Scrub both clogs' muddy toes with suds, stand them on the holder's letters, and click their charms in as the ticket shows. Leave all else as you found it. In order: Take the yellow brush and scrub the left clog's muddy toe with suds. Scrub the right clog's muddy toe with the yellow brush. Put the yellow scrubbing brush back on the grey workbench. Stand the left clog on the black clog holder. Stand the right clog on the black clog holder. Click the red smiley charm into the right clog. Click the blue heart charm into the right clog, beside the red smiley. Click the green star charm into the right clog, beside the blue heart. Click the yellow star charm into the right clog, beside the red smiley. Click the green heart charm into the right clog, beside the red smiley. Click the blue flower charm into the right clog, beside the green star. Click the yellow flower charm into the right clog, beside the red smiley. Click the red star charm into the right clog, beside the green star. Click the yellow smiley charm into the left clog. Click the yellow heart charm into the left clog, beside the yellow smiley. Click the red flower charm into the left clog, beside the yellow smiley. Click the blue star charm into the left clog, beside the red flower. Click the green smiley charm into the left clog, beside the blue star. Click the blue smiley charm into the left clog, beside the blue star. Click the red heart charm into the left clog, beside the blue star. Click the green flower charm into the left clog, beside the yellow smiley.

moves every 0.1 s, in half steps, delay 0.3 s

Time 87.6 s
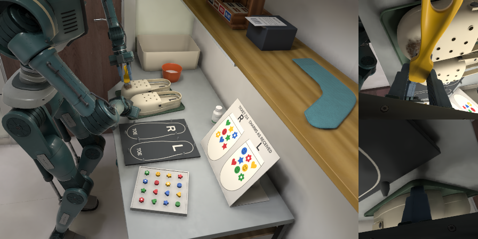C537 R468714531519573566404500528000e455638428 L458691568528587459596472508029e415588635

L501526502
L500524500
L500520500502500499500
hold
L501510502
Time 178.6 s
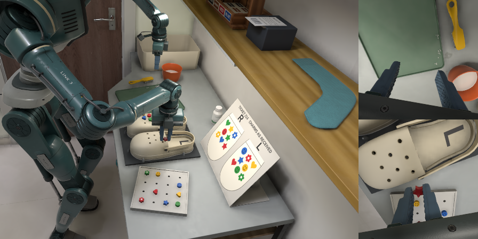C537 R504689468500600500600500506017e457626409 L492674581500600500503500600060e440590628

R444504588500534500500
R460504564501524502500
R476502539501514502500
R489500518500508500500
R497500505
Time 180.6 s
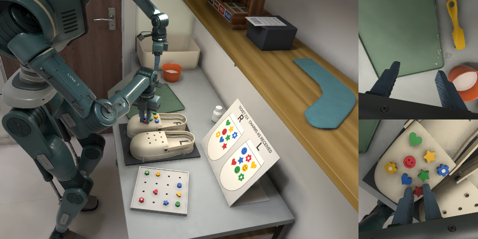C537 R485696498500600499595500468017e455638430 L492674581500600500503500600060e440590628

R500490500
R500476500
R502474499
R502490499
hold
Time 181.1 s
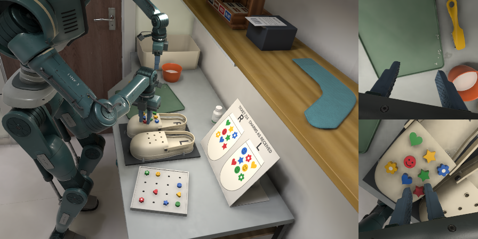C537 R485696498500600500595500468022e455638430 L492674581500600500503500600060e440590628

R500502500500500500479
hold
hold
hold
R500502500
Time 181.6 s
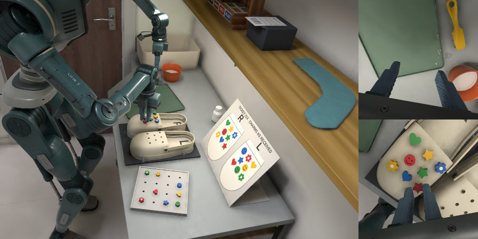C537 R485693498500600500595500468012e456637429 L492674581500600500503500600060e440590628

R500514500
R500526500
R500530500
R499538498
R499540498
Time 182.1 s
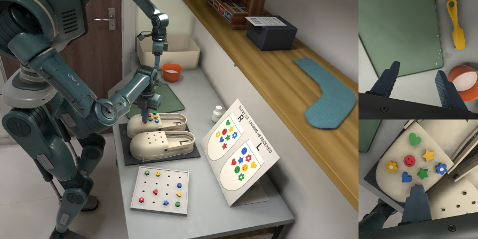C537 R485695498500600500595500468000e455638429 L492674581500600500503500600060e440590628

R499540498
hold
hold
R499516498
R500496497501500502525
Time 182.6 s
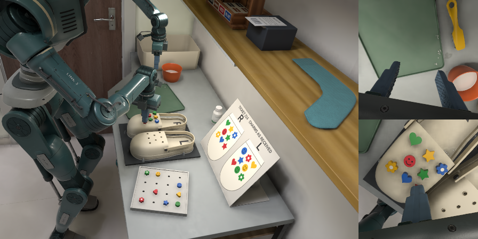C537 R485695498500600500595499468000e455638430 L492673581500600500503500600060e440589627

R502482493501498502500
R504472483502496499500
R514478451500486500500
R525492415500478500500e492480433
R532498393500472500500e485476418
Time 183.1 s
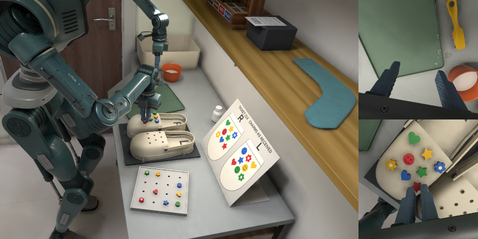C537 R485694497499600500595501468010e456637429 L492674581500600500503500600060e440590628

R534500383500468500500
R537500381500466500500
R536504379500466500500
R534512381500466500500
R533526388500464500500
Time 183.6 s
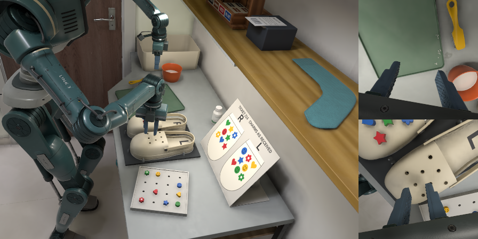C537 R492691475500600500599500489025e454631411 L492674581500600500503500600060e440590628

R525552418498464501500
R517574449498466501500
R506568476500474500500
R502544493499486498500
R500520500499494498500
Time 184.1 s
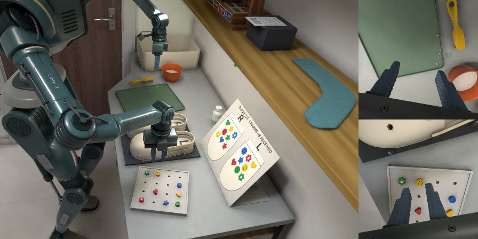C537 R501699444499600500597501525025e448623395 L492674581500600500503500600060e440590628

hold
hold
hold
R500512500
R501524502
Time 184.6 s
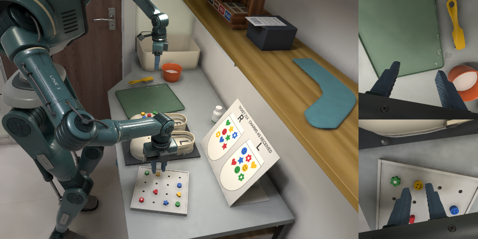C537 R502707442500600499594501535025e448626397 L492674581500600500503500600060e440590628

R500526503
R498520501
R500510500
R502504499502500499475
hold
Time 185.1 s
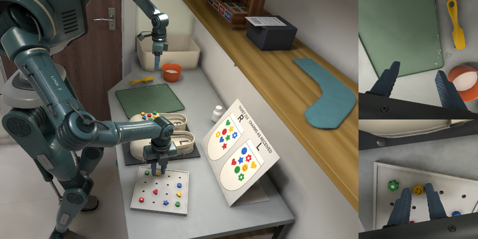C537 R501712442499600499594501534025e448627399 L492674581500600500503500600060e440590628

R500500500500500500500
hold
R500498500
R500488500500504500500
R500474500500512500500
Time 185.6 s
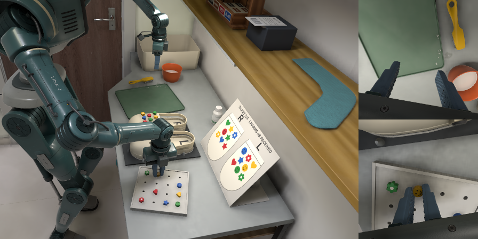C537 R502713442500600500594500534015e448628399 L492674581500600500503500600060e440590628

R500464500500532500500
R500460500500552500500
R500458500500564500500
R499456498500568500500
R500454500501570502500
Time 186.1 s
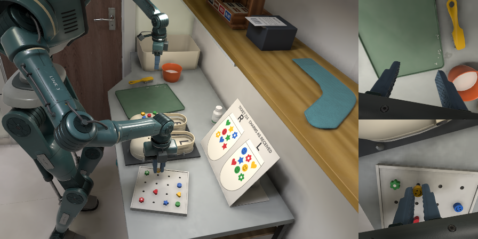C537 R502706442500600500598500518014e447626398 L492674581500600500503500600060e440590628

R500454500501572502500
R500458503500570500500
R499462508500570500500
R497472518498570501500
R495484528498570501500e501522520
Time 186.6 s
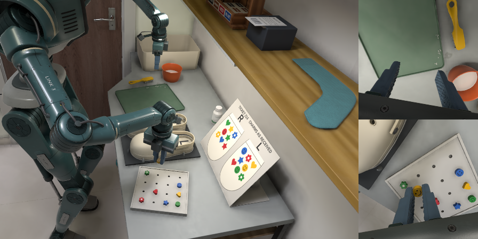C537 R502694442500600500589500454014e446625395 L492674581500600500503500600060e440590628

R496494538500570500500
R495500544500570500500
R494502545500570500500
R494504545500570500500
R495504546500572500500
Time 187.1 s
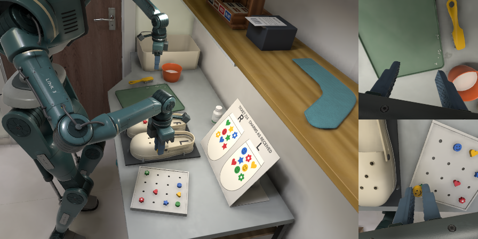C537 R501689449500600500541500409014e446629398 L492674581500600500503500600060e440590628

R494504548500572500500
R494502548500570500500
R494504545500568500500
R494504542500566500500
R494502539500560500500e503512531
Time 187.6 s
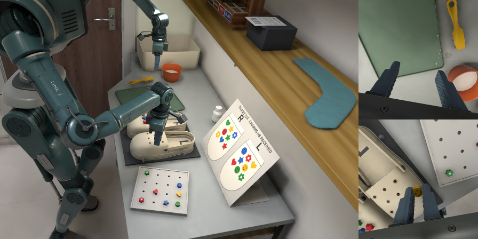C537 R499690462500600500476500403014e446636408 L492674581500600500503500600060e440590628

R496500530500546500500e506502519
R497500518500528500500
R499502508500512500500
R500502503500504500500
R500500500
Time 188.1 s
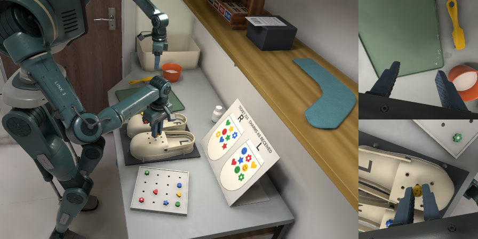C537 R497690472500600500430500428014e447640417 L492674581500600500503500600060e440589628

hold
R500502500
R499512498
R497522500
R497522500
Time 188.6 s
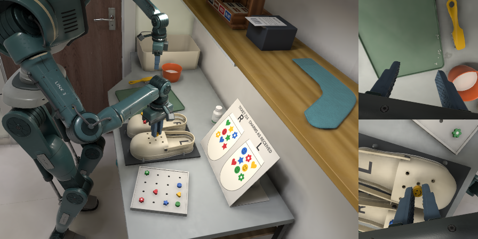C537 R497690473500600500428500431014e447641418 L492674581500600500503500600060e440589628

R498520501
R500518500
R501514502
hold
R500504500
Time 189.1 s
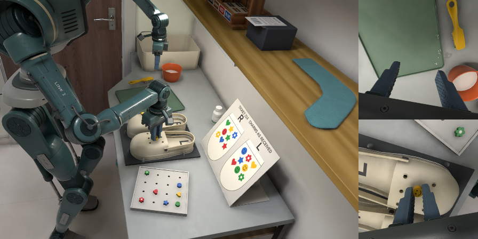C537 R497696473500600500428500430014e446642418 L492674581500600500503500600060e440589628

hold
hold
R500504500500500500510
R500504500500500500507
hold
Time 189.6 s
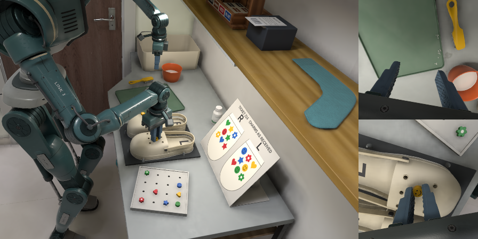C537 R497696473500600500428500430014e445642419 L492674581500600500503500600060e440589628

hold
R500490500
R500474500
R502474499
R500490500
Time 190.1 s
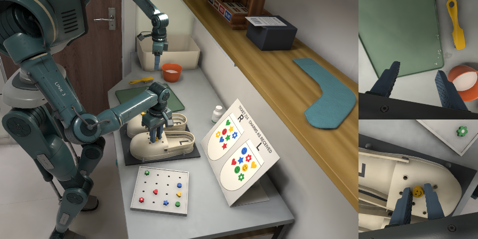C537 R497697473500600500428500430021e445642419 L492674581500600500503500600060e440589628

R500502500
R500504500500500500479
hold
hold
hold
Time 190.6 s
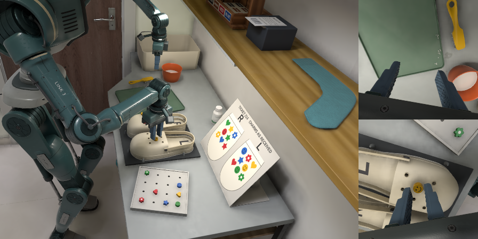C537 R497693473500600500428500431021e446641418 L492674581500600500503500600060e440589628

hold
hold
R500502500
R500512500
R500524500
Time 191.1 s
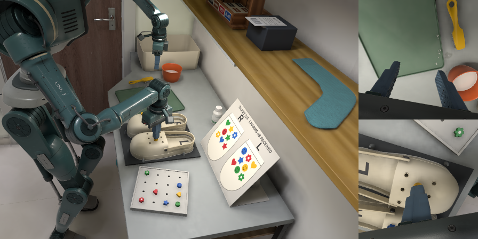C537 R497694473500600500428500431000e446641418 L492674581500600500503500600060e440589628

R500530500
R500538500
R500540500
R500540500
hold
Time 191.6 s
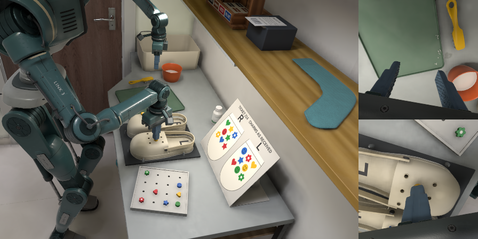C537 R497695473501600500428500431000e446642418 L492673581501600500503500600060e440589627

hold
R500516500
R500496500501500502524
R502480496
R508472485
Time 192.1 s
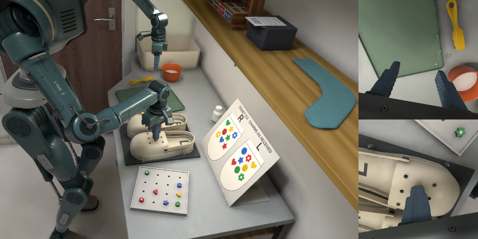C537 R497695473500600499428500430000e446642419 L492674581501600500503500600060e440589627

R521480453
R536492422
R544498398
R548500390
R550500386
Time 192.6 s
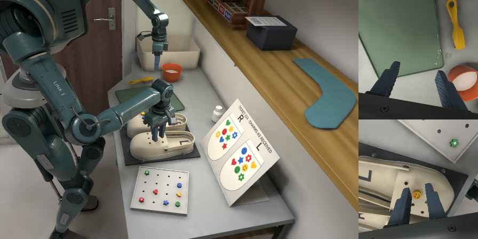C537 R500691465500600500428500430024e447640415 L492674581500600500503500600060e440590628

R551502388
R549512389
R545526396
R534552420499502498500
R522574452
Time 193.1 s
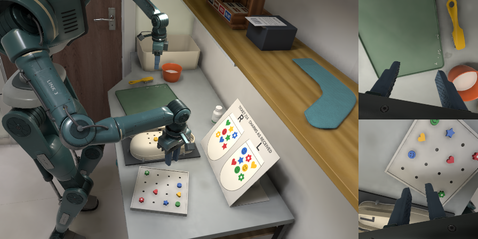C537 R514691435499600500428500430024e447632403 L492674581500600500503500600060e440589628

R510566481
R503544495
R500522500
R498508501500500500500
hold
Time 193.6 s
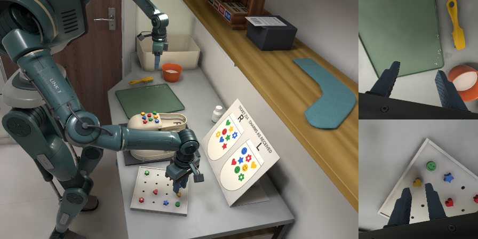C537 R520705420500600500428500431024e450631405 L492674581500600500503500600060e440589628

hold
R501512504
R504524505500498500500
R503524503
R500518500
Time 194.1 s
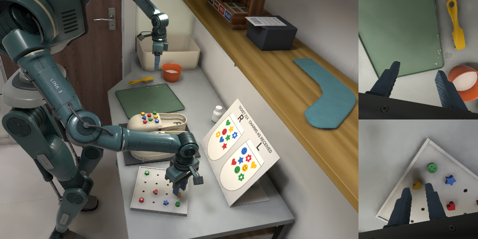C537 R520707420500600500428500431024e450631406 L492674581500600500503500600060e440589628

R500512500
R500506500500500500476
hold
hold
hold
